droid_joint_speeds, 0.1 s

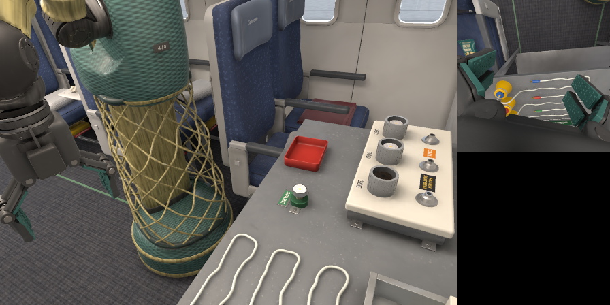R joints 140 5 -23 96 15 -47 -31, 749 -463 241, 0 0 -100, 0 100 0, 112. Torso joints 692. Camera 1183 -465 553, -68 48 -56, 62 78 -10

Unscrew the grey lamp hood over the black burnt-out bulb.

[-0.01, 0.01, 0.00, -0.01, 0.00, 0.00, 0.00, 0.00, 0.000]
